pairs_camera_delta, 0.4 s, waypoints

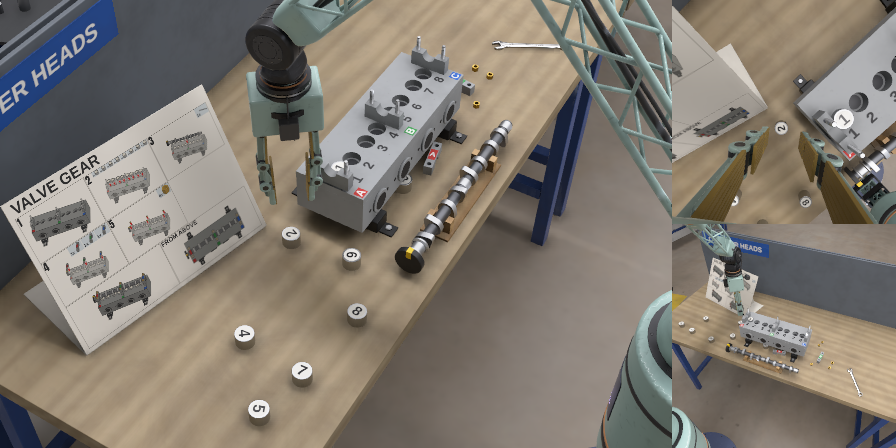R -81 -66 1807, 1 67 74, 99 -11 8, 55. Camera 1438, 0 -67 -74

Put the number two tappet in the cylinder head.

position x=-4 y=+67 z=+71 rotation rx=-0.1 ry=-1.7 rz=-0.6
